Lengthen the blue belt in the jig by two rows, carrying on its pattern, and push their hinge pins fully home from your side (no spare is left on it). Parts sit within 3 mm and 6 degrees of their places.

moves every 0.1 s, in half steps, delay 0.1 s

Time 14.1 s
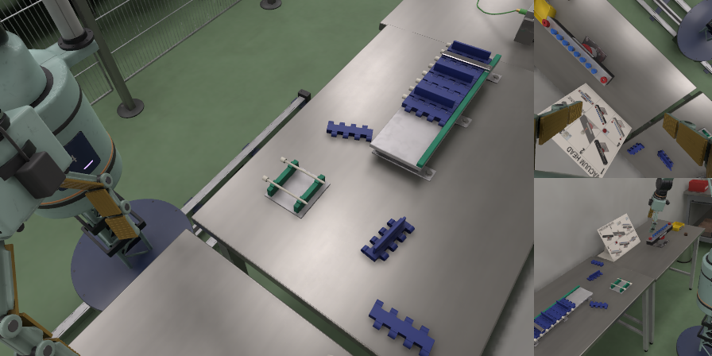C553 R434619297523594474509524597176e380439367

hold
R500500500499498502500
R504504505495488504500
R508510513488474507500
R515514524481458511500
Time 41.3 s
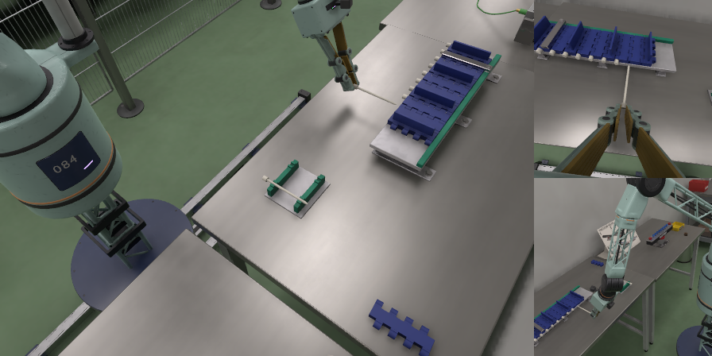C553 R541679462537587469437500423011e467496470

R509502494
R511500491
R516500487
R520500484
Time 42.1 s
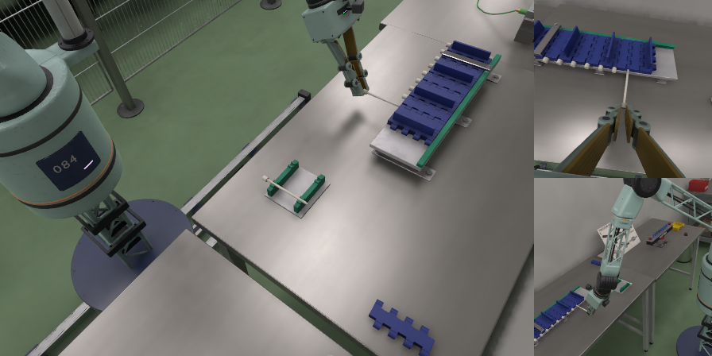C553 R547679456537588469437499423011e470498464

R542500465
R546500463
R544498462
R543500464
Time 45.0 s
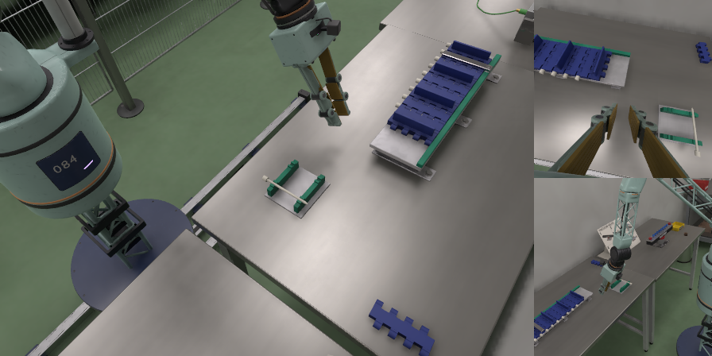C553 R522668419536590475441500419030e460477434

R411498442500502507500
R410498441500504507500
R411498442501504506500
R412498445503506507500
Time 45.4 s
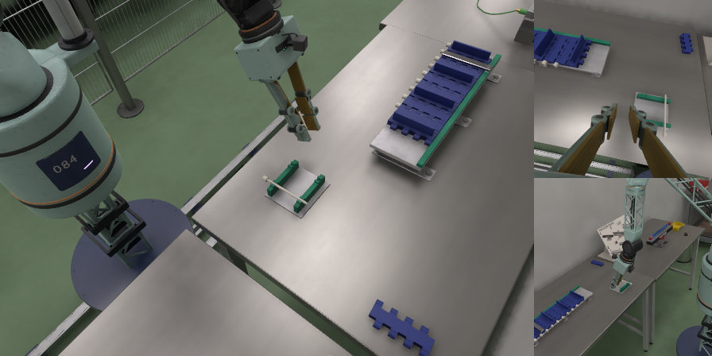C553 R503666407533591476441500419030e456472424

R413498443503506507500
R416504445501506506500
R424520452501508506500
R444538465502506508500
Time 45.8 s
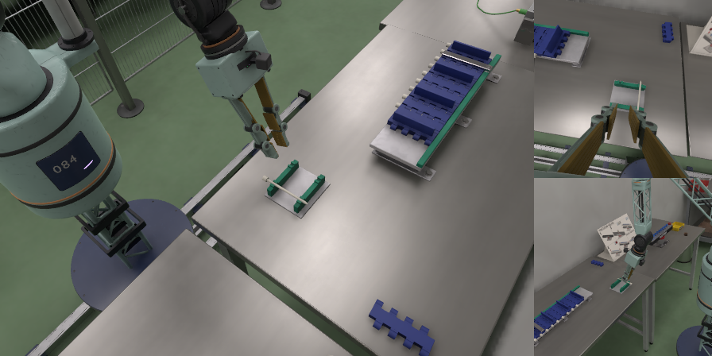C553 R484666395531593478438502421030e455471413

R468544479500504507500
R488536490
R495520497
R497508498
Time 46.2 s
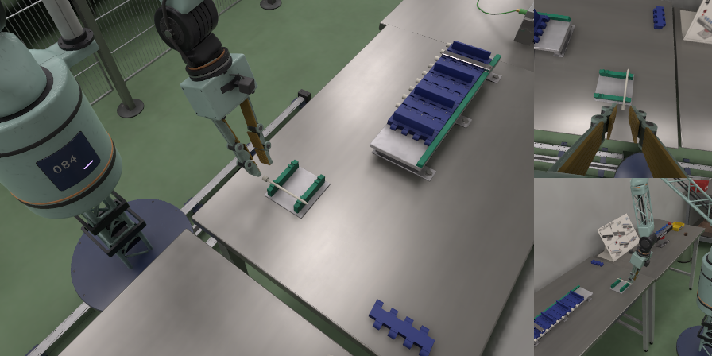C553 R478674391527594478436500423030e461478409

hold
R502500501
hold
hold
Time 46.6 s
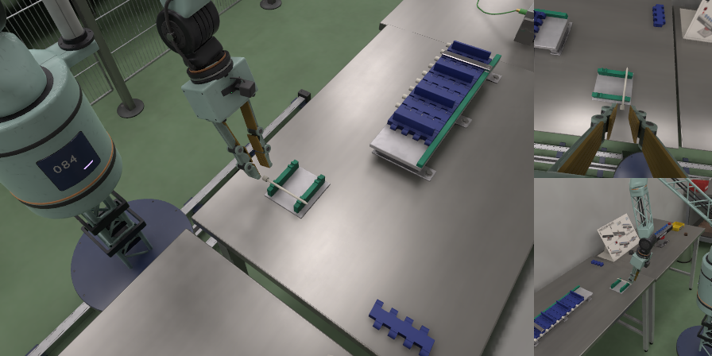C553 R478675391527594477436500423030e462478410

R502514501
R501528503
R502536501499498497500
R500536500501498498492
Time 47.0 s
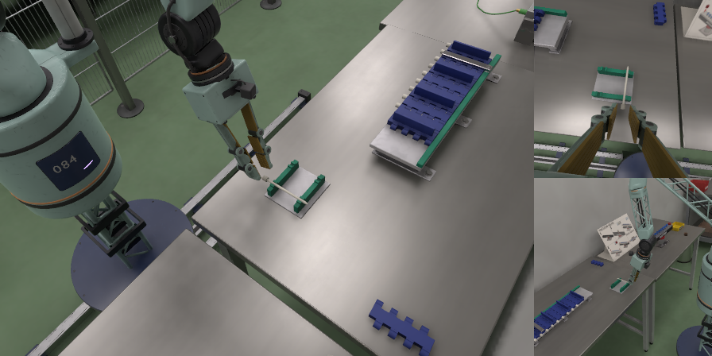C553 R479679391527594477436500423030e467483410

R500524500500500500500
R500510500
hold
hold
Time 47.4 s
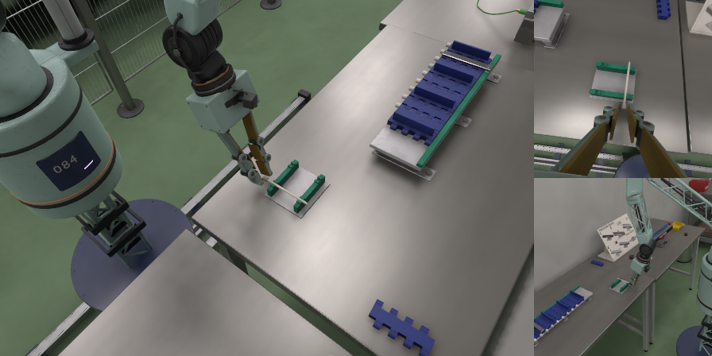C553 R478683392527593477437500423022e469487410

hold
R500500500500500500478
hold
hold
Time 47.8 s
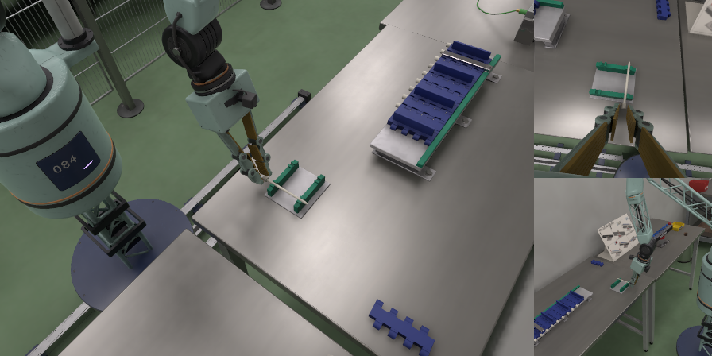C553 R478683391527593477437500423012e469487410

hold
hold
hold
R504474505
R512450515
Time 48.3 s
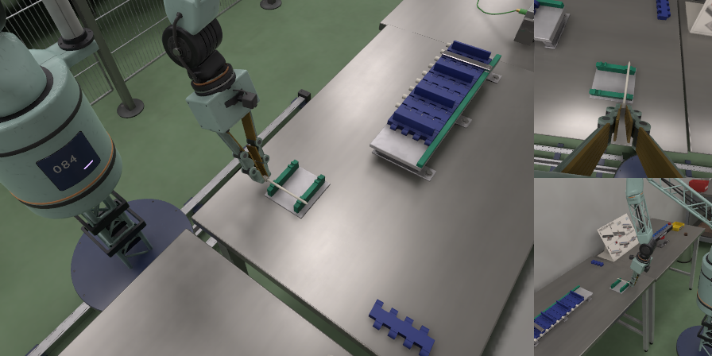C553 R479681392528593477437500423011e468485410

R527444542500496500500
R551456565500494500500
R563478579498496503500
R564494585498496503500
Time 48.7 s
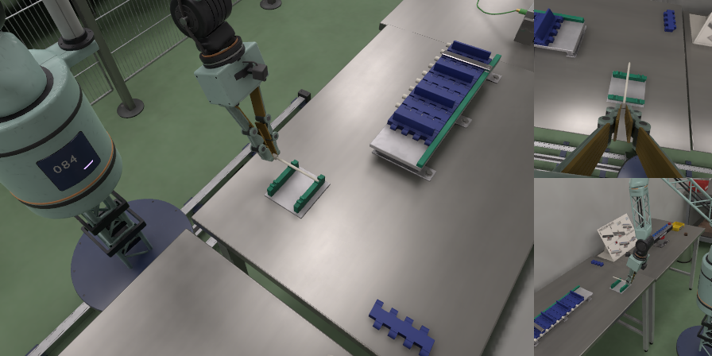C553 R488672404527594477439499421011e459475423

R568504586
R567504584502496501500
R565504583503498499500
R567504584
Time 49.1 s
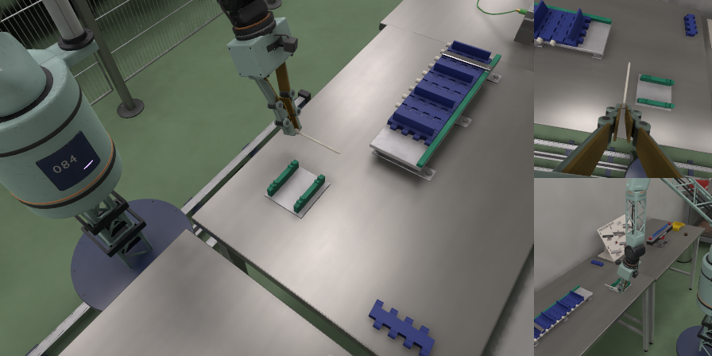C553 R502673423525594476440496420011e460478439

R567502584
R569502584502500497500
R570504582503502495500
R568504583
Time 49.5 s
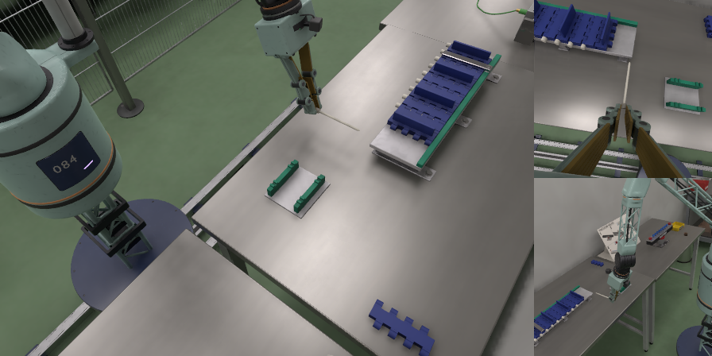C553 R516675441525594477439497421011e461482452

R569502577503502495500
R571508566503502495500
R562514536503502495500
R549516509
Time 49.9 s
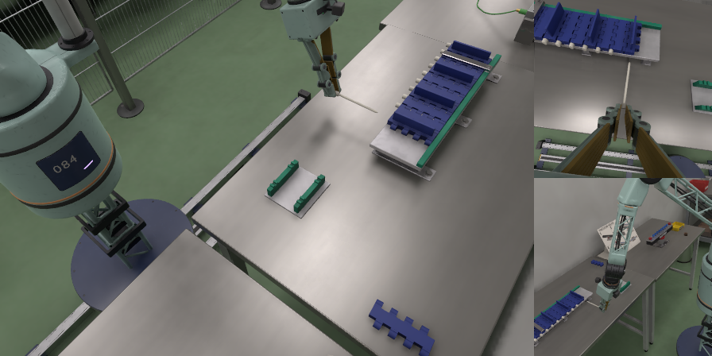C553 R530677455526594476437498423011e464489460

R532510492503500495500
R515502491
hold
hold
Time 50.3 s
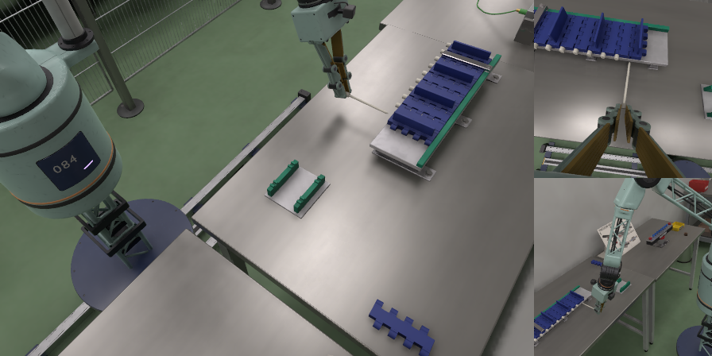C553 R534678455528594478437501422011e466491458

hold
hold
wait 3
R502500497
R506500494498500499500
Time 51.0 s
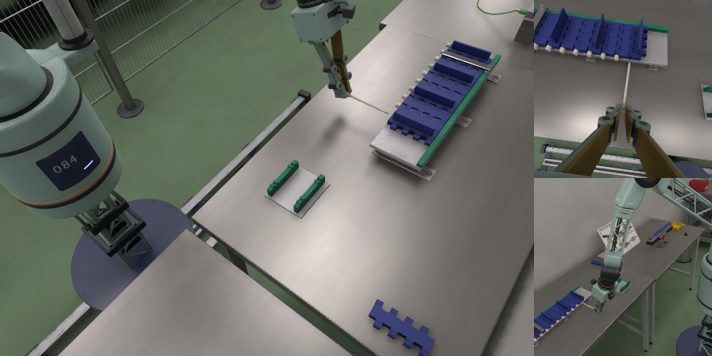C553 R535678454528593478437500422011e466491458

R509502494
R509502494497500498500
R512500489
R516500487
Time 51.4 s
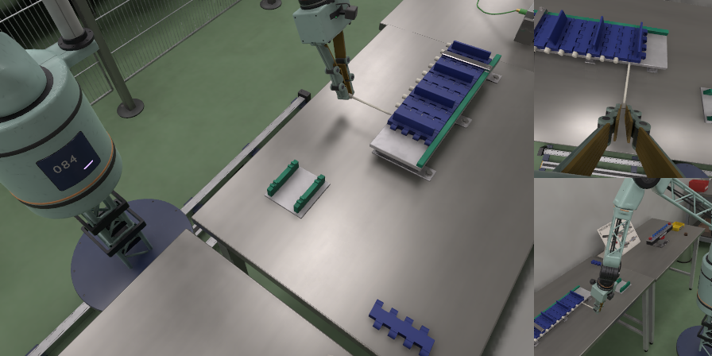C553 R537678453529593476437500422011e467492458

R520500484
R520500484
R522500481
R526500479
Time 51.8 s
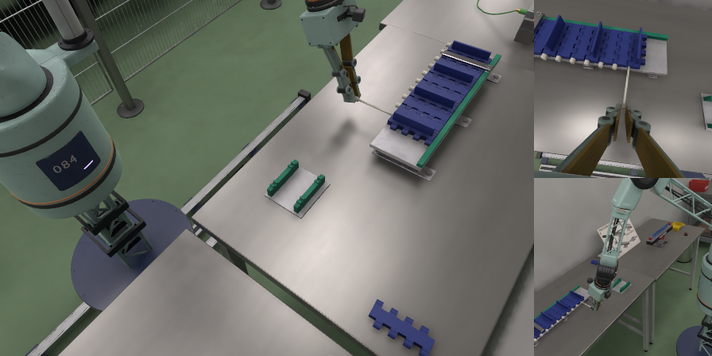C553 R541678449529593476437500422011e469493455

R535500473
R542498465
R546498463
R546498463
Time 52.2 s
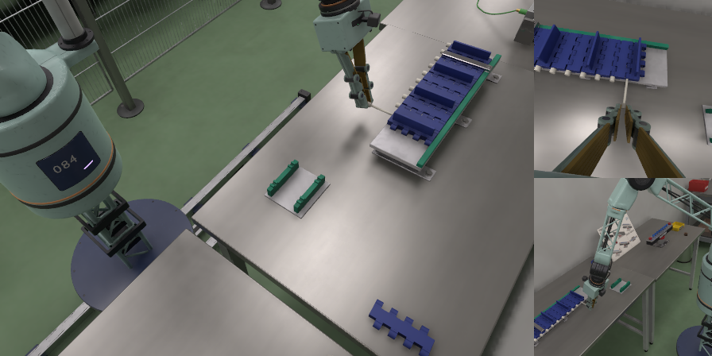C553 R549678442528593476437499422011e472495449

R545498465
R541500467
R532500473
R523500484
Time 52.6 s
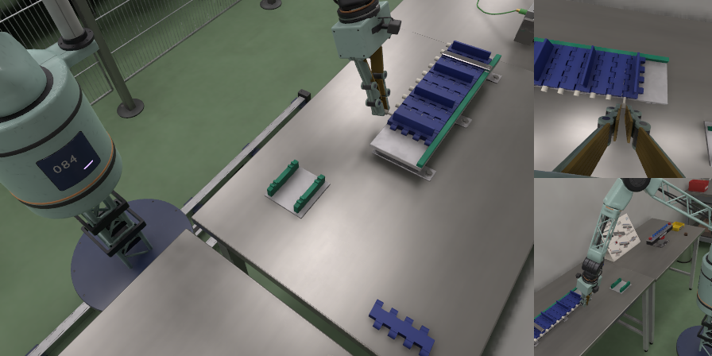C553 R558678435528593477437499422011e476498443

R513500492
hold
hold
hold
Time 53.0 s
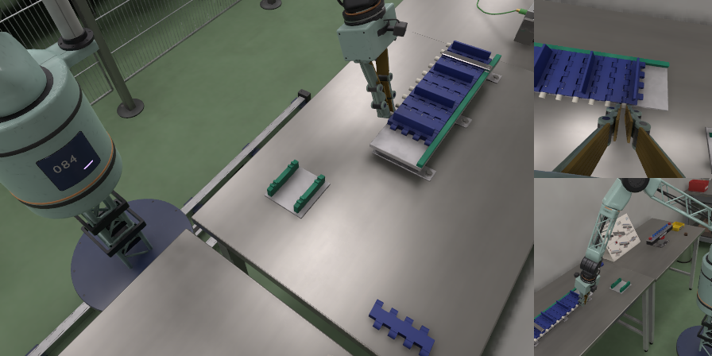C553 R559678434529593476437500423011e476498443

R501498498500500500511
hold
hold
R500500500
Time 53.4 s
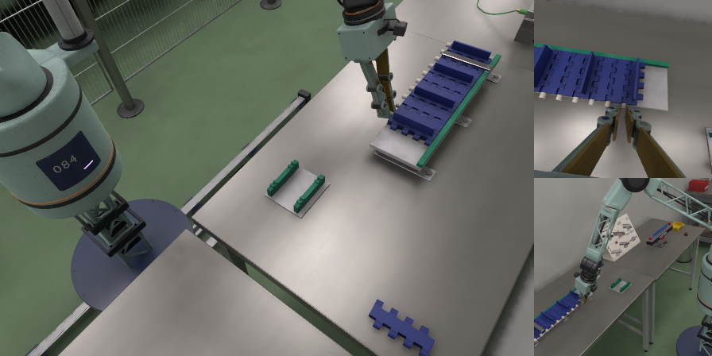C553 R560678434529593476437500423022e476498443

hold
hold
R493494507
R481482518
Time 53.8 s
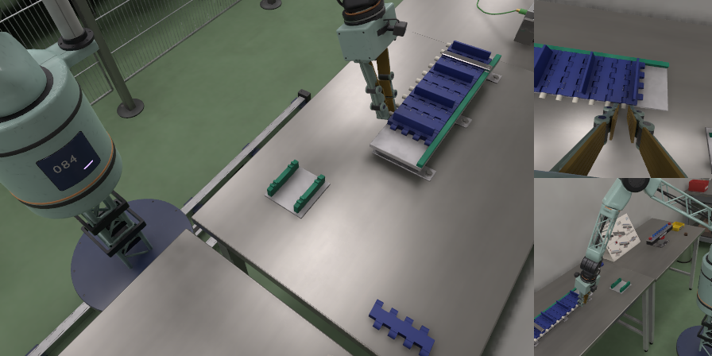C553 R559678434529593476437500423022e476498443

R469464532500500500538
R465444542
R465432546
R464428548
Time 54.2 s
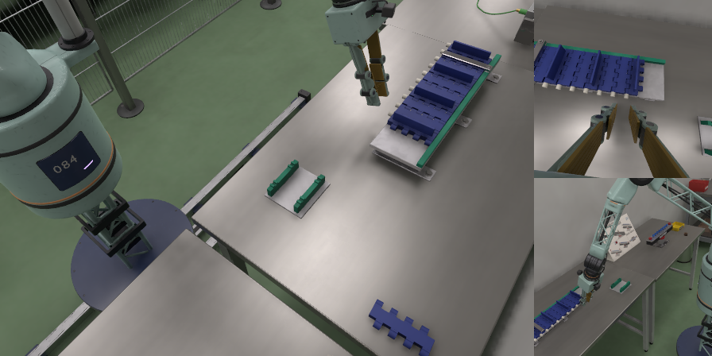C553 R552666443530592476437501422045e467488448

R467438543
R474448536
R482466524
R491484511
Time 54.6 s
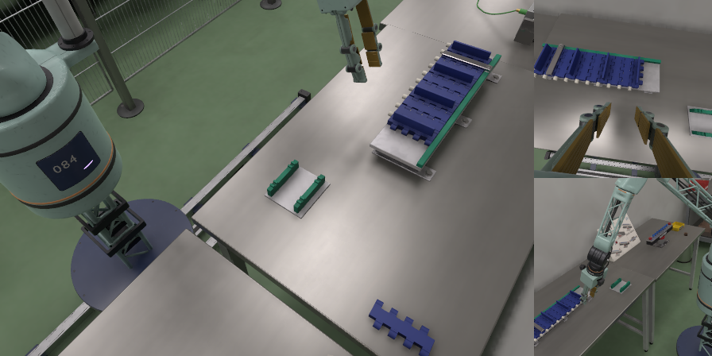C553 R546655450530592476437500422060e458479452

R498496503
hold
hold
hold
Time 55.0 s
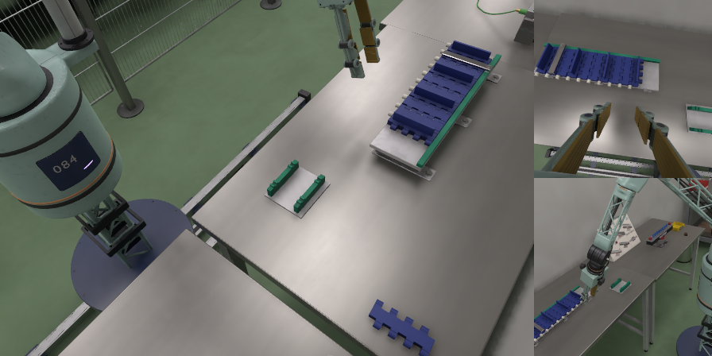C553 R546654451529593476437500423060e458478452

hold
hold
hold
hold
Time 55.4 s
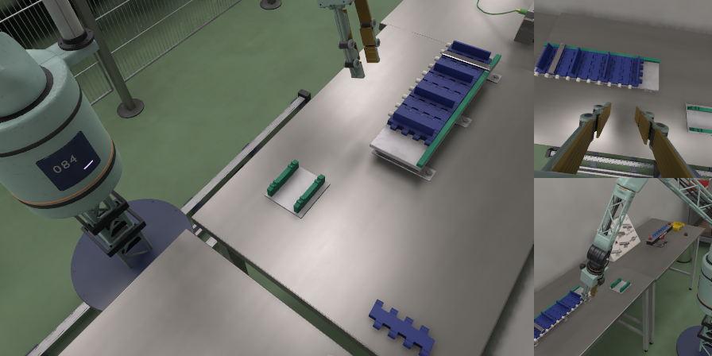C553 R546654451529593476437500423060e458478452

hold
hold
hold
hold
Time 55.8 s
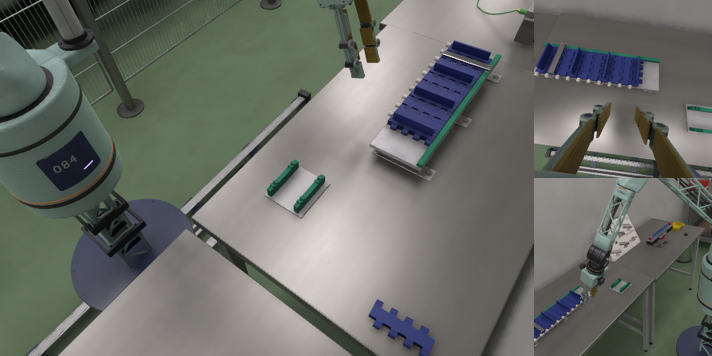C553 R546654451529593476437500423060e458478452

done
